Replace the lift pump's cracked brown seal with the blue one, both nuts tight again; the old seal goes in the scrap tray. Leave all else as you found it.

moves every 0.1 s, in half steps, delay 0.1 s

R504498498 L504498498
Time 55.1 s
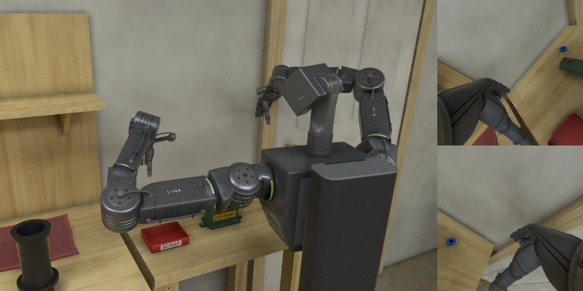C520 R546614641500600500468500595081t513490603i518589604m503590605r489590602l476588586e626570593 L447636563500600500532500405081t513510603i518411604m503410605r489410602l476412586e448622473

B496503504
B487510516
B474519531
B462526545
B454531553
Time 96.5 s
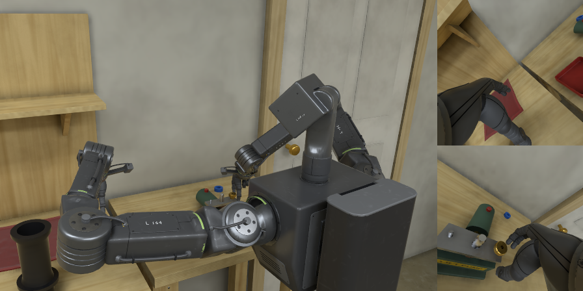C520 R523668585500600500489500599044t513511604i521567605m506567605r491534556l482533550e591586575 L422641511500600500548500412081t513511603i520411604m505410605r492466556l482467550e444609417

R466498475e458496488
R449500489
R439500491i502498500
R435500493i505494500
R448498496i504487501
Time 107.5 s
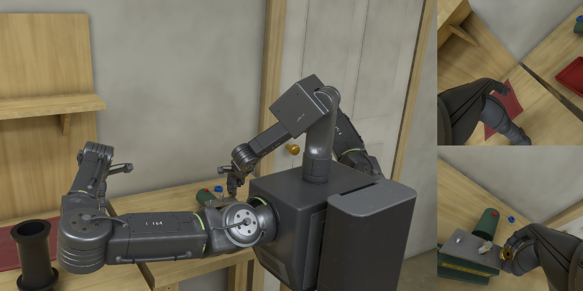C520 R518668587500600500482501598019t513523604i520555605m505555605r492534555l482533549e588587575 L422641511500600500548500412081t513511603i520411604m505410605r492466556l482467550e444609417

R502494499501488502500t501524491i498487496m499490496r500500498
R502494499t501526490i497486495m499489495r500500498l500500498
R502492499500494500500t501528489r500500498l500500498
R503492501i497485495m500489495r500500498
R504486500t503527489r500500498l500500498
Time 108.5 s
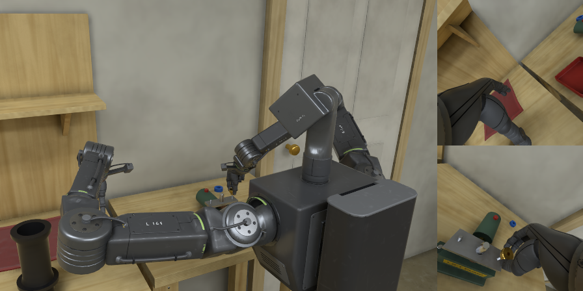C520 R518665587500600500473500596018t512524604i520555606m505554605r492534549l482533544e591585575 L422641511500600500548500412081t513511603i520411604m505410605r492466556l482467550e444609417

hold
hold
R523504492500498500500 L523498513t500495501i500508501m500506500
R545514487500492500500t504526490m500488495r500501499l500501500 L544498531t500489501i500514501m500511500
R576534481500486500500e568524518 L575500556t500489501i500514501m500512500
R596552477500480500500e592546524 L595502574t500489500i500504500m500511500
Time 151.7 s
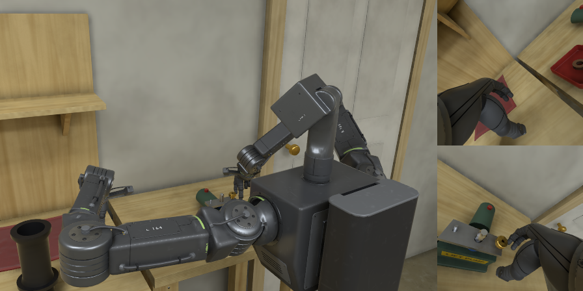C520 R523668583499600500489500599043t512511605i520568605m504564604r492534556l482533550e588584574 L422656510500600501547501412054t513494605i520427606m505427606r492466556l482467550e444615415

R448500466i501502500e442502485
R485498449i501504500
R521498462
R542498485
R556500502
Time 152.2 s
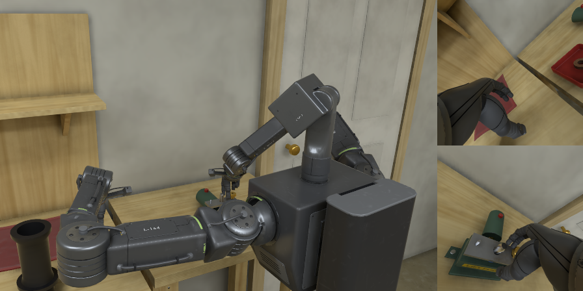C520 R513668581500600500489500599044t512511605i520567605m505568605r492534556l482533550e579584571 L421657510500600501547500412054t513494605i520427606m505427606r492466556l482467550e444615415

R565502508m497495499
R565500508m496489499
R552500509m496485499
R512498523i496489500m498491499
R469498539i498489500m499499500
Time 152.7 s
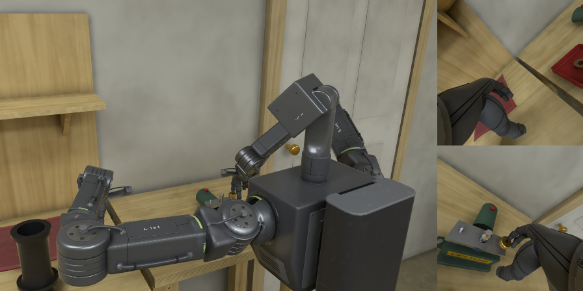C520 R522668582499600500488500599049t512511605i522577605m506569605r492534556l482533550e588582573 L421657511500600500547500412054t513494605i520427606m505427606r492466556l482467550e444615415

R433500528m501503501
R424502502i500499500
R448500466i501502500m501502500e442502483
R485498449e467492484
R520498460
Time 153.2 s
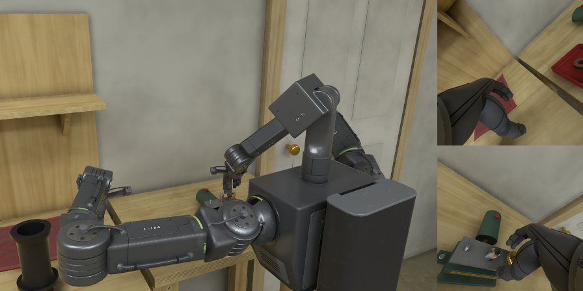C520 R513668584500600500489500599043t512511605i519566605m505567606r492534556l482533550e580585572 L421657511500600500547500412054t513494605i520427606m505427606r492466556l482467550e444615415

R544498484
R556500502
R565502508m497495499
R565500508m495489499
R552500509m496485499
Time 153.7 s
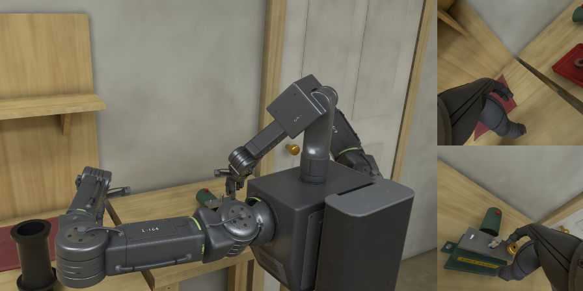C520 R518668581499600500488500599051t512511605i522571605m509579606r492534556l482533550e584583572 L420657511501600500547500412054t513494605i520427606m505427606r492466556l482467550e444615415

R513498525i496489501m498490499
R474498541i497488500m499499500
R462500540m500503501
Ri500499500
Ri501502500m501502500
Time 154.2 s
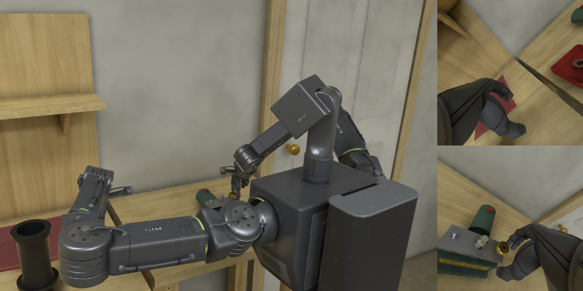C520 R520668586500600500489500599042t512511605i519565605m504566605r492534556l482533550e587584573 L421657510500600501547500412054t513494605i520427606m505427606r492466556l482467550e444615415

R503498501i501503500
hold
hold
R472500490
R450500474
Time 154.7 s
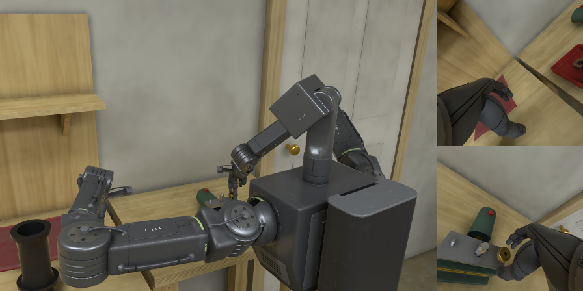C520 R519668587499600500489500599044t512511605i520567605m505567605r492534556l482533550e586584573 L421657510500600501547500412054t513494605i520427606m505427606r492466556l482467550e444615415

R457500457
R484498448e467490485
R519500463
R542498485
R557500502
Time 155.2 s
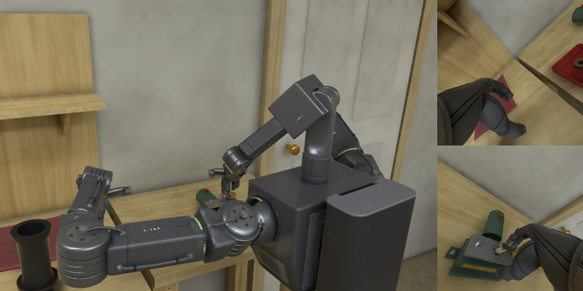C520 R512668581500600500489500599044t512511605i520567605m505568605r492534556l482533550e579584571 L421657510500600500547500412054t513494605i520427606m505427606r492466556l482467550e444615415

R566500506
R565500507m495489499
R552500509m496485499
R513498525i496488500
R469498539i498489500m500499500
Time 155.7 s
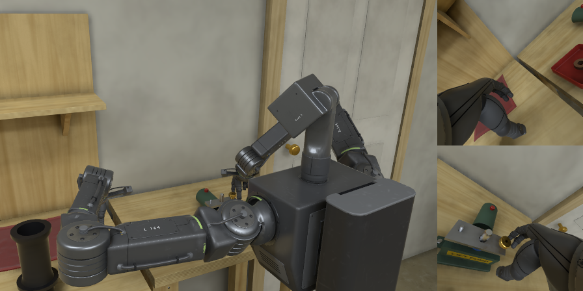C520 R523668582499600500488500599047t512511605i521575605m505567605r492534556l482533550e588582573 L421657511500600500547500412054t513494605i520427606m505427606r492466556l482467550e444615415

R432500529i499495500m501503500
R421502501i501500500
R447500467i501502500
R485498449i501503500e467492485
R522498461
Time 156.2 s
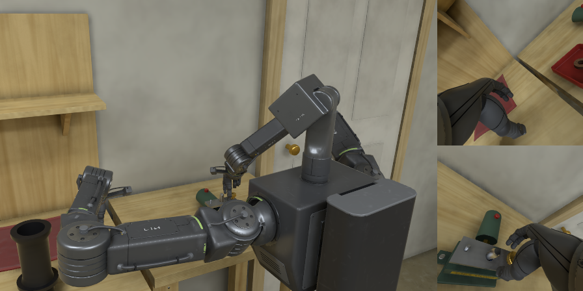C520 R513668584500600500489500599043t512511605i520566605m505567605r492534556l482533550e580585572 L421657511500600500547500412054t513494605i520427606m505427606r492466556l482467550e444615415

R544498484i500501500
R556500502
R565502508m497495500
R565500507m495489499
R552500509m496485499
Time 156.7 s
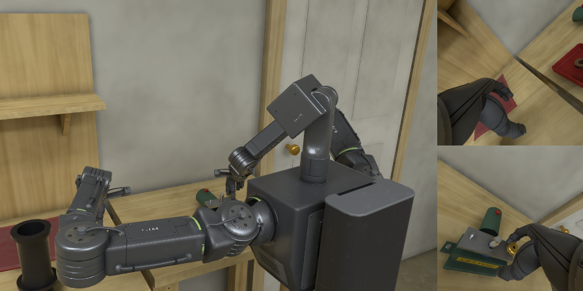C520 R518668581499600500488500599051t512511605i522572605m508578606r492534556l482533550e584583572 L420657511501600500547500412054t513494605i520427606m505427606r492466556l482467550e444615415

R512498523i496489500
R469498539i498489500m500500501
R433500528
R422502502i500499500m501503500
R447500467i501502501e440502484
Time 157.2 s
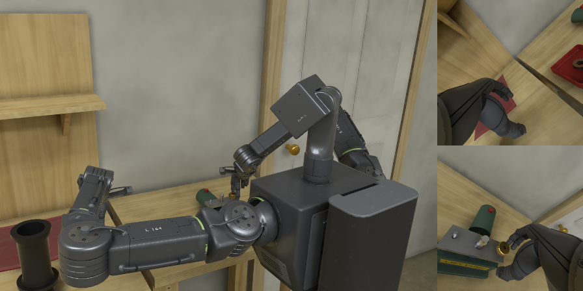C520 R519668586499600500489500599042t512511605i519565605m505566606r492534556l482533550e586584573 L421657510500600501547500412054t513494605i520427606m505427606r492466556l482467550e444615415

R485498449e466492486
R522498459i500502500e499488494
R544498484
R556500502
R565500508m497495500
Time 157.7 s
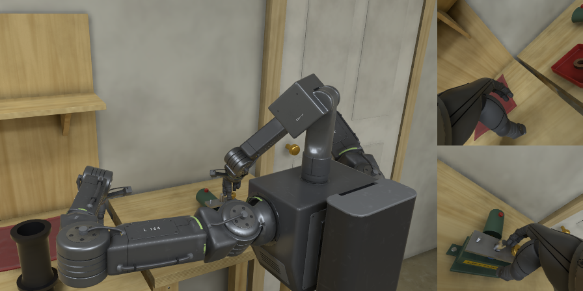C520 R514668579499600500488500599046t512511605i520567605m508572605r492534556l482533550e580583571 L421657510500600501547500412054t513494605i520427606m505427606r492466556l482467550e444615415

R565500508m495489499
R552500509i498495500m496485499
R512498523i497489500
R469500539i499490500m500499500
R433502528i500494500m501503501
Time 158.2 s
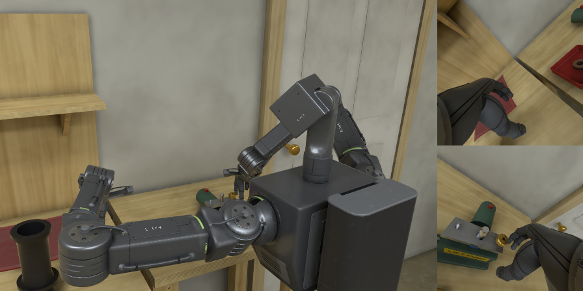C520 R524668582499600500489500599043t512511605i520569605m504565605r492534556l482533550e589582573 L422656510500600501547501412054t513494605i520427606m505427606r492466556l482467550e444615415

R424502502
R448500466i500501500
R485498449i500503500m500501500e467492485
R521496462i500504500
R542498485
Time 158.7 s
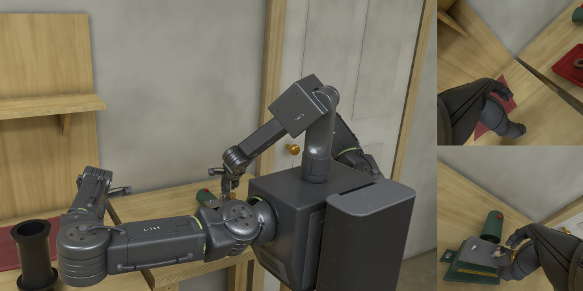C520 R512669582500600500489500599043t512511605i520565605m505567606r492534556l482533550e579584571 L421657511500600500547500412054t513494605i520427606m505427606r492466556l482467550e444615415

R556500502m499498499
R565500507m497494499
R565500507m495488498
R552500509i498495500m497485498
R513498525i497488501
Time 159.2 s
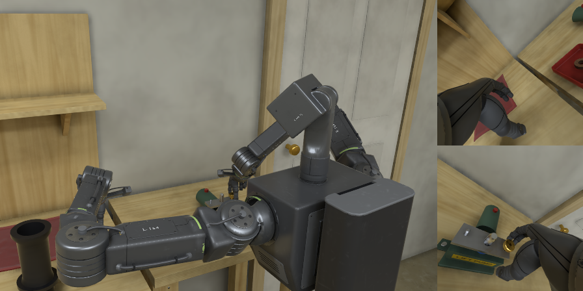C520 R521669581499600500488500599051t512511605i522577605m505571605r492534556l482533550e586582572 L421657511500600500547500412054t513494605i520427606m505427606r492466556l482467550e444615415

R472498542i499489500m500500501
R462500540i499493500m501503501
R474500527i500497500
Ri500502500
R503498501i501504500m500501500
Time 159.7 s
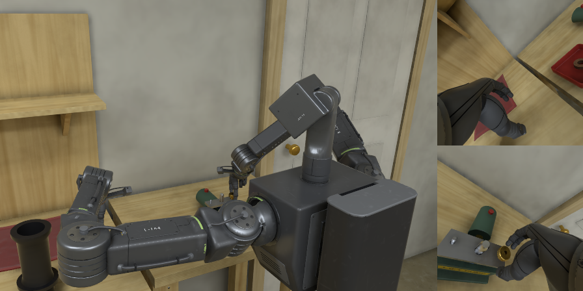C520 R519669587500600500489500599041t512511605i519563605m505567605r492534556l482533550e586584573 L421657511500600500547500412054t513494605i520427606m505427606r492466556l482467550e444615415

hold
hold
R473500487
R450500474e445502486
R456498455
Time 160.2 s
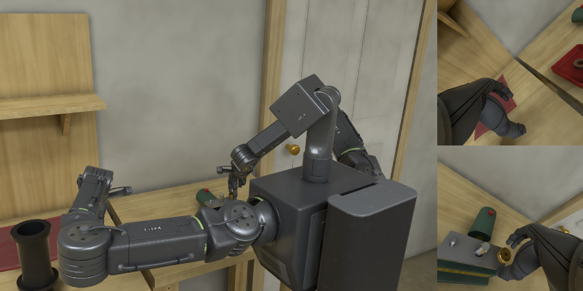C520 R518669587499600500489500599044t512511605i520567605m505568605r492534556l482533550e585584573 L421657510500600501547500412054t513494605i520427606m505427606r492466556l482467550e444615415

R484498448
R519498463
R542500485
R557500502
R567502508m498495500
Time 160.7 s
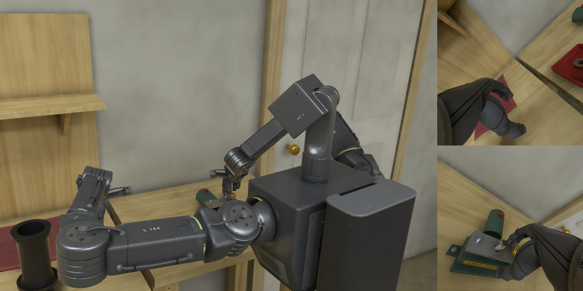C520 R514668580499600500488500599046t512511605i520567605m508572606r492534556l482533550e580583571 L421657510500600501547500412054t513494605i520427606m505427606r492466556l482467550e444615415

R565500508m496489499
R552500509m496485499
R510498524i496489500
R468498537i497489500m499500500
R433502528m501503500
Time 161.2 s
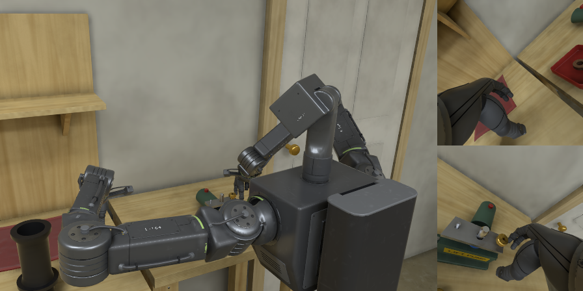C520 R524668582499600500489500599044t512511605i520570605m505565605r492534556l482533550e589582573 L422656510500600501547501412054t513494605i520427606m505427606r492466556l482467550e444615415

R424502502i499496500e432510486
R448500466i501501500
R485498449i501503500
R521496462
R542498485i501502500
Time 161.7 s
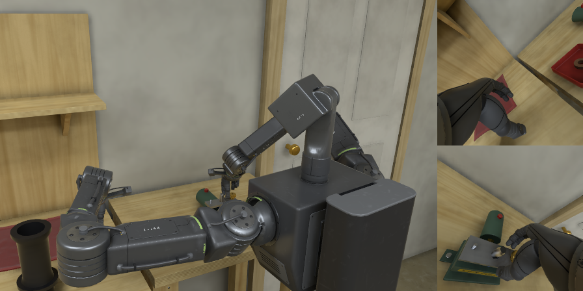C520 R512669582500600500489500599043t512511605i519565605m506568605r492534556l482533550e579584571 L421657510500600500547500412054t513494605i520427606m505427606r492466556l482467550e444615415

R556500502m499498500
R565502508m497495500
R565500508m496489500
R552500509m496485499
R512498523i496489500
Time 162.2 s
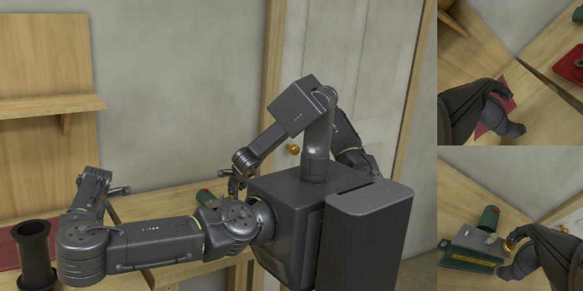C520 R521669581499600500488500599051t512511605i523577605m506572606r492534556l482533550e586582572 L421657511500600500547500412054t513494605i520427606m505427606r492466556l482467550e444615415

R469498539i497489500m499500500
R433500528i498493500m501503500
R424502502m501503500
R447500469i501501500e442502485
R484498452i501504500e467492485
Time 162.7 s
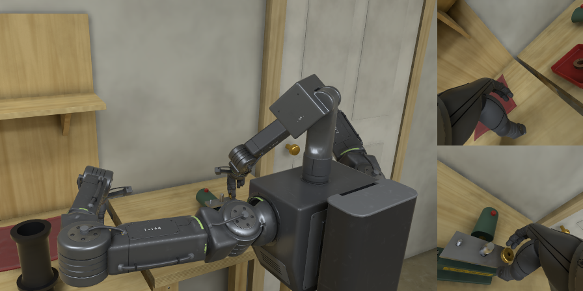C520 R515669586500600500489500599042t512511605i518564605m505567605r492534556l482533550e582584572 L421657511500600500547500412054t513494605i520427606m505427606r492466556l482467550e444615415

R520498465i501504500
R543498487
R556500504
R565500508
R565500507m496490499
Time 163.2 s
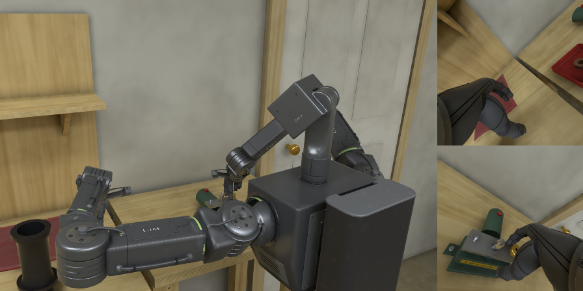C520 R515669580499600500488500599047t512511605i520567605m509574606r492534556l482533550e582583571 L421657510500600501547500412054t513494605i520427606m505427606r492466556l482467550e444615415

R549500508i498495500m497487499
R508500519i497490500
R468500533499494498500t500502500i499500500m500498500
R456502532499466498500t500504500i500505500m501497500e504528516
R470502520500434500500i501506500e554554535
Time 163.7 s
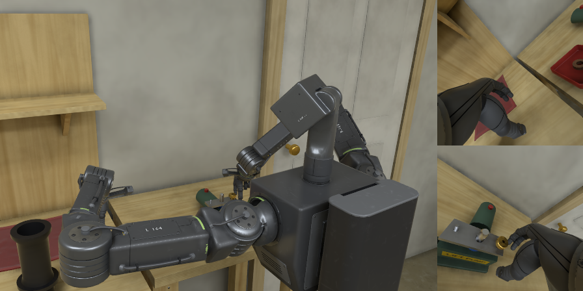C520 R522669584499600500488500599043t512511605i519569605m505564605r492534556l482533550e587583573 L422656510500600501547501412054t513494605i520427606m505427606r492466556l482467550e444615415

R493500508501408502500t500504500e599568543
R505498502502396504500t501504499i500496500m500499500e609566535
R509498500502392504500t500502500i500498500e601560524
R504498500501398502500t500501500i500493500e579542513
R503498501501426502500t500499500i500496500
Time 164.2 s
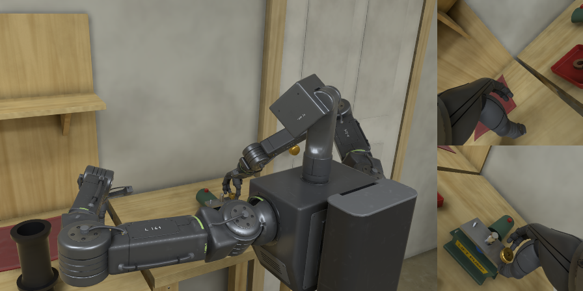C520 R518669586500600499436501577037t513517604i520571605m506562605r492534556l482533550e602594579 L422656511500600501547500412054t513494605i520427606m505427606r492466556l482467550e444615415

R501496502502458504500t500507499m500497500r500500499l500500499
Rt500500499i500498500m500500501r499500500l501500500
Rt500499500i500495500
Ri500495500l500500501
Rt500500501i500499500m500500499
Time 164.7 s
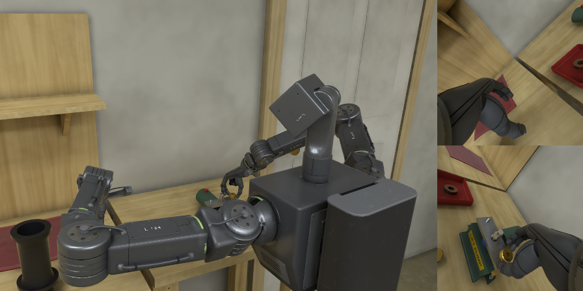C520 R518669587499600500415499552032t513518604i520566605m506561606r491534555l482533550e608597580 L421657510500600501547500412054t513494605i520427606m505427606r492466556l482467550e444615415

R504500498500502500500t501510498i500497499m500494498r501500499l500500499
R504502500500504500500t500504500i500495500m500495500r501500500l501500500
R504502498500506500500t500504500
Rt500497501i500496501m500496501
Ri500495500m500495500
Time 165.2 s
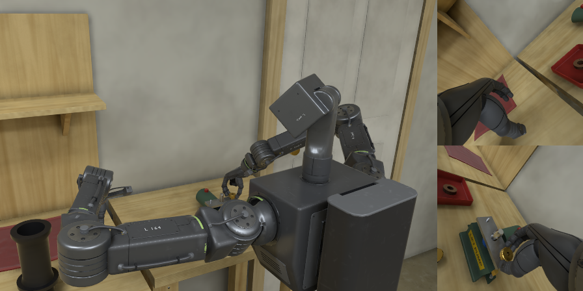C520 R518669587499600500415499553024t513522604i520560605m506557605r492534555l483533550e609597580 L421657510500600501547500412054t513494605i520427606m505427606r492466556l482467550e444615415

Ri500494500m500499500
Ri500494500
Rt500507499i499497499m500496498
Rt501519495i499492497m499490496r500500498l500500498
Rt503528489i498486494m499485493
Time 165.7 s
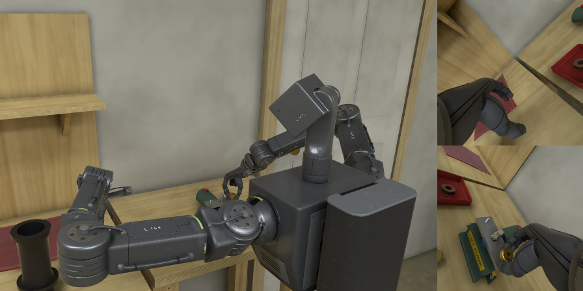C520 R518669586499600500416499554022t513521605i520555606m506555606r492534556l483533550e608597580 L421657510500600500547500412054t513494605i520427606m505427606r492466556l482467550e444615415

R504498500500508500500t503529488i498484494m499484493r500500497l500500498
R504498500500524500500m499483493l500500498
R504498498500538500500r500500498
R504498498500548500500r500500498l501500498
R504498500500550500500r500500498
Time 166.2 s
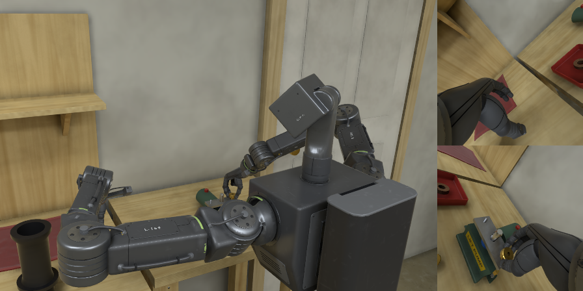C520 R518669586499600500422500562017t512524604i521554605m504554605r492534552l482533547e607597580 L421657510500600501547500412054t513494605i520427606m505427606r492466556l482467550e444615415

R504498500500552500500
R504498500500552500500m501484492r499500498l500500498
R504498498500552500500e455490496
R502498499500552500500
R504498498500552500500t507527488i496484494r500501498l500501499
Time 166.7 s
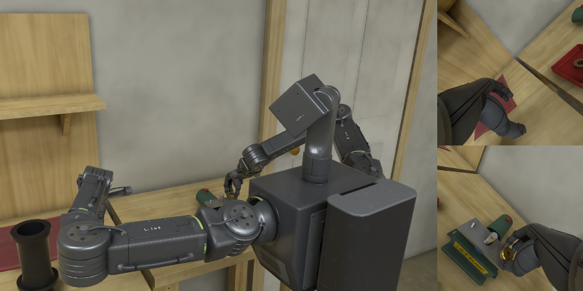C520 R518669586499600500446500584016t511525604i522554605m503553605r492534550l483533545e600597580 L421657510500600501547500412054t513494605i520427606m505427606r492466556l482467550e444615415

R504498498500552500500e451488492
R504498498500552500500e444472484
R502498499500552500500e435456475
R502498499500552500500e431448468
R502498499500552500500t511527488i495483493r500501499l500501499e431448464
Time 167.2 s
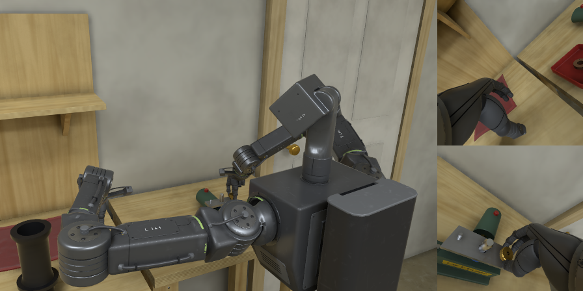C520 R518669587499600500483500599015t508525603i522554605m504552605r492534548l482534544e590593578 L421657511500600500547500412054t513494605i520427606m505427606r492466556l482467550e444615415

R502496499500552500500e431452459
R502496499499546498500e438460460
R502498499499536498500t513528487r500501500e451470467
R502498499500526500500
R502496499500520500500
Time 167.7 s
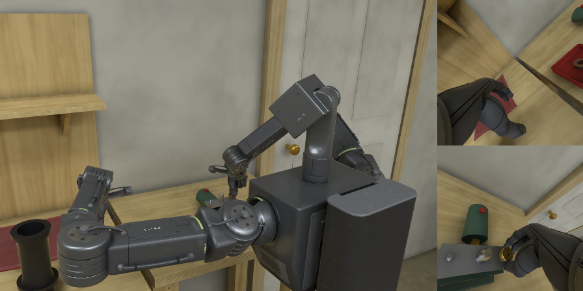C520 R518669587500600500516500599016t507525603i521553605m504552605r492535547l482535543e578584570 L421657510500600500547500412054t513494605i520427606m505427606r492466556l482467550e444615415

R502498499500518500500
R502498499500518500500t515529487m501487494
R497498499500514500500i497482493m501491496
hold
hold
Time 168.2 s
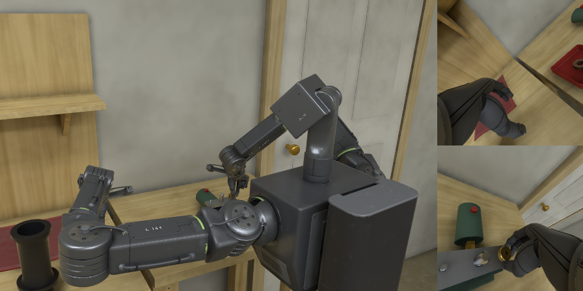C520 R519669586500600500529500596014t509525603i521554605m506548603r492536547l482535543e575583569 L421656510500600501547500412054t513494605i520427606m505427606r492466556l482467550e444615415

hold
R500500500500500500500t514529487i495481492m499492496
hold
hold
Rt515529486i500483493
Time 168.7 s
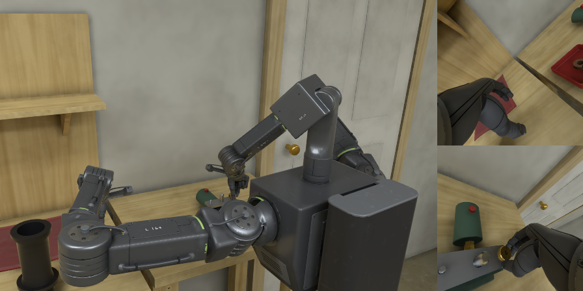C520 R519670586501600500531499595013t510525604i516554605m505547603r492536547l482535543e574583569 L421657510500600501547500412054t513494605i520427606m505427606r492466556l482467550e444615415

Rt513528486i501483494m500496498
Rm500500501
Rt511527487i499481493m500502502
Rt510523490i499483494m500501501
R491498505499494503500t504510497i500492498
R488496504499488503500t500499500i501500500m500499499
R488496504499488503500i501501500m500501499
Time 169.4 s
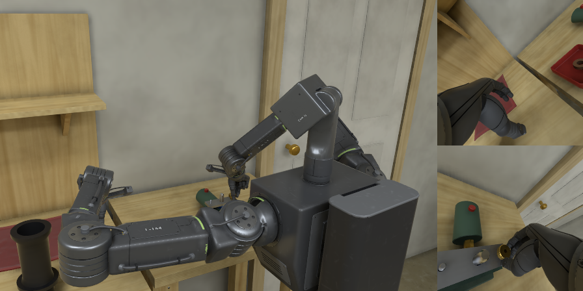C520 R520669586501600500531499595011t512526603i517555605m505544602r492536547l482535543e574583569 L421657510500600501547500412054t513494605i520427606m505427606r492466556l482467550e444615416

Rt501499500i500502500m500502499
R489478497499492503500t502499500i500502500m500503500
R490458489501490502500t502497500i499504500m501507501e510468484
R487446471501478502500t502491500i501509499m501518502r500499504l500499501e508446469
R485450445500464500500i502509499m501518500r500499503l500498505e506444465
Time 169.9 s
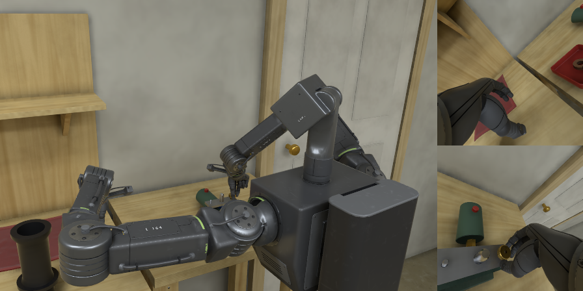C520 R519669586500600500526500597017t512523604i518559606m504546603r492536547l482535543e576582569 L421657511500600500547500412054t513494605i520427606m505427606r492466556l482467550e444615415

R489472422500454500500t500495501i502504500m501512501r500499506l500499503e506456472
R493490413500450500500i501499500m500504501r500499504l500499502e505480488
R494510415500448500500i501496500m500499501r500499504l501499502
R492530421499448498500
R491548430497448499500l501499502e483526511
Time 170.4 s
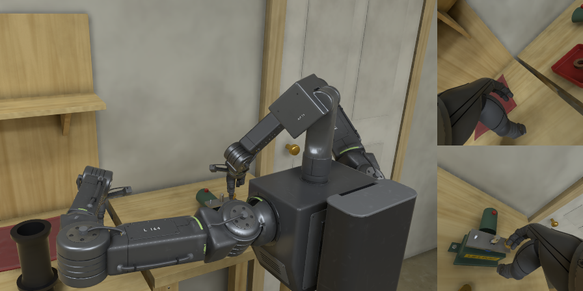C520 R516662572499600501496499600037t513515605i520565605m505565605r492534554l482533547e577574564 L421657510500600501547500412054t513494605i520427606m505427606r492466556l482467550e444615415

R493562440498448501500e485544524
R495572453498448501500l500500501e494566539
R500580466500450500500e497578547
R500578479500462500500
R502570490l500501501
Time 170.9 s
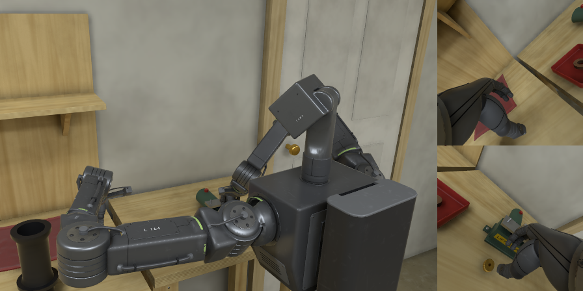C520 R514675560500600500461500592036t513515605i520563605m505564605r492534555l482532549e574583568 L421657510500600501547500412054t513494605i520427606m505427606r492466556l482467550e444615415

R502548495
hold
hold
hold
hold
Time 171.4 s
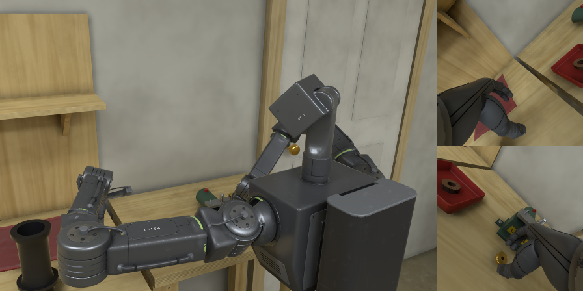C520 R514684559500600500452500588036t513515605i520563605m505564605r492534555l482533550e572591572 L421657510500600501547500412054t513494605i520427606m505427606r492466556l482467550e444615415

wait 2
R503512501
R504522500
R505530502
R505526502t500503499i500498500m500498500
R505520502t500506499i500496500m500496500
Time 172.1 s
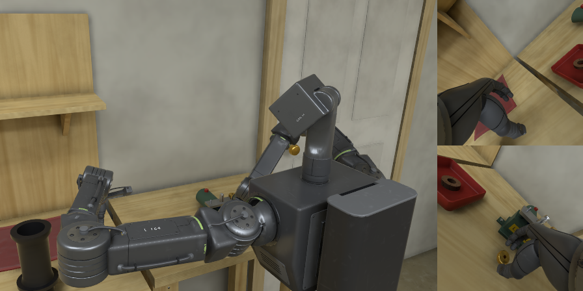C520 R514687559500600500452500588036t513515605i520563605m505564605r492534555l482533550e571593572 L421657510500600501547500412054t513494605i520427606m505427606r492466556l482467550e444615415

Rt500505500i500496500m500496500
Ri500496500m500496500
Rt500503500i500496500m500496500
R502500499t500504500i500496500m500496500
Rt500504500i500496500m500496500
